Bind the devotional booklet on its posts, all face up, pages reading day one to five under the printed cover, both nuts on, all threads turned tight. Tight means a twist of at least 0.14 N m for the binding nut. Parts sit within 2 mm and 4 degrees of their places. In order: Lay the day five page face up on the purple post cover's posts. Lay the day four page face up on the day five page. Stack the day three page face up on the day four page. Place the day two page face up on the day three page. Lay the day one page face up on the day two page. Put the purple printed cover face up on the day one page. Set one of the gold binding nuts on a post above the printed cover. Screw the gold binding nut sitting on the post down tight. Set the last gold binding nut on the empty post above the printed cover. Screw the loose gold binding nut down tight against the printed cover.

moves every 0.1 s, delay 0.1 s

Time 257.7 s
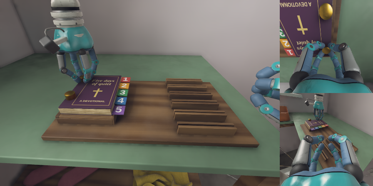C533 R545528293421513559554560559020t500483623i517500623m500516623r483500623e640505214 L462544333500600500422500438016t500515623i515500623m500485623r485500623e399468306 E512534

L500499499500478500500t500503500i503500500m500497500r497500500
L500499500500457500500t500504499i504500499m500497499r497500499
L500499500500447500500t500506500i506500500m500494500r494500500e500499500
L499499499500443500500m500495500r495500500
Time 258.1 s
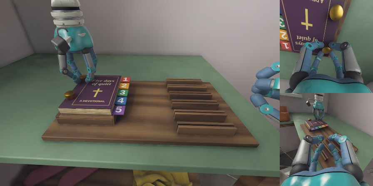C533 R545528293421513559554560559020t500483623i517500623m500516623r483500623e640505214 L462544333500600500451500413024t500519623i518500623m500481623r481500623e398468306 E512534

L500498499500441500500m500497500r497500500
L500499499500441500500e500499500
L500499500501442500500
L500498500501442500500
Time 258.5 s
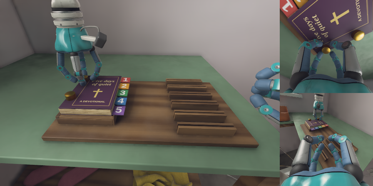C533 R545528293421513559554560559020t500483623i517500623m500516623r483500623e640505214 L462544333500600500535500406031t500523623i522500623m500478623r478500623e399468306 E512534

L500499499500441500500
L500499499500441499500e500498500
L500499499500442500500
L500498499500442500500
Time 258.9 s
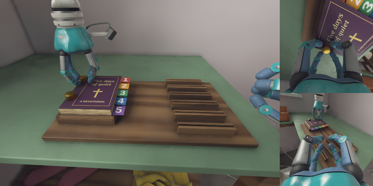C533 R545528293421513559554560559020t500483623i517500623m500516623r483500623e640505214 L462544333500600500590500457031t500522623i522500623m500478623r478500623e399468306 E512534

L500499500501441500500
L499499500501441500500
L500499499500442500500e500498500
L500499499500442500500
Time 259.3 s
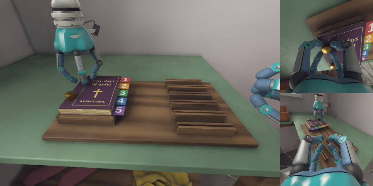C533 R545528293421513559554560559020t500483623i517500623m500516623r483500623e640505214 L462544333500600500586500551031t500522623i522500623m500478623r478500623e399468306 E512534

L500498499500441500500
L500498499500441500500
L500499500500442500500
L500499500501442500500e500498500
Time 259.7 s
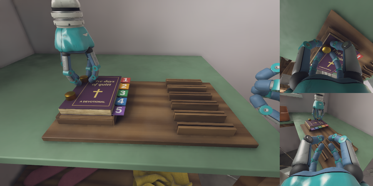C533 R545528293421513559554560559020t500483623i517500623m500516623r483500623e640505214 L462544333500600500526500597031t500523623i522500623m500478623r478500623e399468306 E512534

L500499499501441500500
L500499499500441500500
L500499499500442499500
L500498500500442500500e500498500
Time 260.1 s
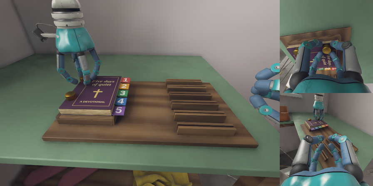C533 R545528293421513559554560559020t500483623i517500623m500516623r483500623e640505214 L462544333500600500434500575031t500523623i522500623m500478623r478500623e399468306 E512534

L499498500500443500500t500496500i496500500m500504500r504500500
L500499499500451500500t500495500i495500500r505500500
L500499499500462500500t500495500i495500500m500505500
L500499499500478500500t500495500i495500500m500505500r505500500
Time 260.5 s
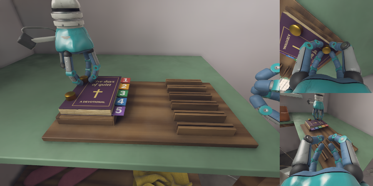C533 R545529293421513559554560559020t500483623i517500623m500516623r483500623e640505214 L462544333500600500401500515026t500520623i520500623m500480623r480500623e399468306 E512534

Lt500495500i495500500m500505500r505500500
Lt500495500i495500500m500505500r505500500
Lt500498499i499500499m500502499r502500499
L500499499500503500500t500490494i486500492m500514492r515500492
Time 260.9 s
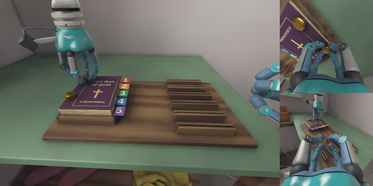C533 R545529293421513559554560559020t500483623i517500623m500516623r483500623e640505214 L462544333500600500400500495018t500516624i516500624m500484624r483500624e399468306 E512534

L500499499500515500500t500481488i474500483m500526483r526500483
L500499499500529500500t500476483i468500476m500533475r533500475
L500498499500544500500t500477484i469500477m500532476r532500476e500498500
L500498499500554500500m500531477
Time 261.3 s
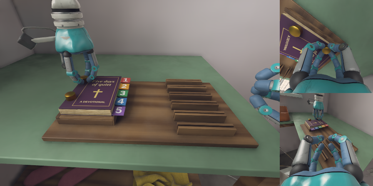C533 R545529293421513559554560559020t500483623i517500623m500516623r483500623e640505214 L462544333500600500402500517015t500514623i514500622m500485622r485500622e399468306 E512534

L500498499500557500500t500478485
L500498499500558500500
L500498499500559500500
L500498499500559500500e500499500
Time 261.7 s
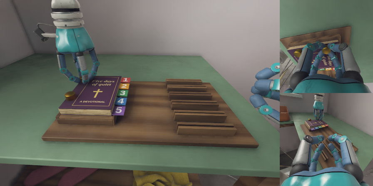C533 R545528293421513559554560559020t500483623i517500623m500516623r483500623e640505214 L462544333500600500446500584015t500514622i514500622m500485622r485500622e399468306 E512534

L500498499500558500500
L500498499500558500500
L500498499500559500500
L500498498500559500500e500497500
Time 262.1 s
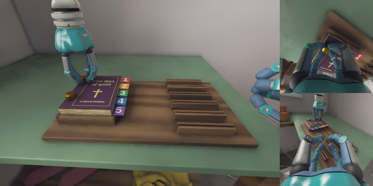C533 R545528293421513559554560559020t500483623i517500623m500516623r483500623e640505214 L462544333500600500540500592015t500514622i514500622m500485622r485500622e399468306 E512534

L500498498500559500500
L500498498500559500500
L500498499500559500500
L499498499500558500500
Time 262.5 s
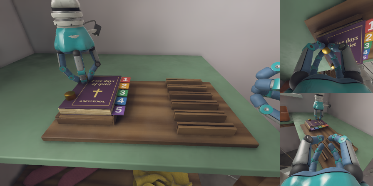C533 R545528293421513559554560559020t500483623i517500623m500516623r483500623e640505214 L462544333500600500596500527015t500514622i514500622m500485622r485500622e399468306 E512534

L499498499500558500500
L499498499500559501500e500498500
L499498499500559501500
L499498499500558500500
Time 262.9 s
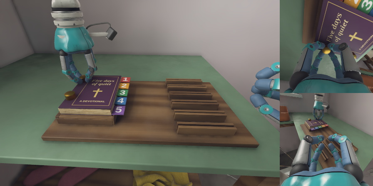C533 R545528293421513559554560559020t500483623i517500623m500516623r483500623e640505214 L462544333500600500583500443015t500514622i514500622m500485622r485500622e399468306 E512534

L499498499500558500500
L499498499500559500500e500499500
L499498499500559500500
L499498499500559500500
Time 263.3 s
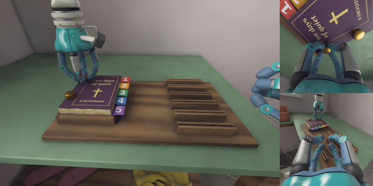C533 R545528293421513559554560559020t500483623i517500623m500516623r483500623e640505214 L462544333500600500521500402015t500514622i514500622m500485622r485500622e399468306 E512534

L499498499500559500500
L500498500500557500500t500483490i476500484m500525484r525500484e500498500
L500498500500549500500t500494497i491500496m500509496r509500496
L500498499500536500500t500501500i501500500m500499500r499500500
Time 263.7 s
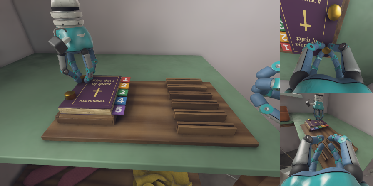C533 R545528293421513559554560559020t500483623i517500623m500516623r483500623e640505214 L462544333500600500439500421015t500514622i514500622m500485622r485500622e398468306 E512534

L500498499500507500500t500502500i502500500m500498500r498500500
L500498499501478500500t500503500i503500500m500497500r497500500
L500498499501458500500t500503500i503500500m500497500r497500500
L500498499500447500500t500505500i505500500m500495500r495500500e500499500
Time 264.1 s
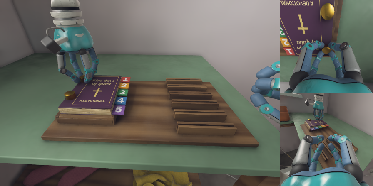C533 R545528293421513559554560559020t500483623i517500623m500516623r483500623e640505214 L462544333500600501434501425021t500517623i517500623m500482623r482500623e398468306 E512534

L500499500500442500500
L500499500500441500500t500503500
L500499499500442499500i502500500e500498500
L499499499500442499500
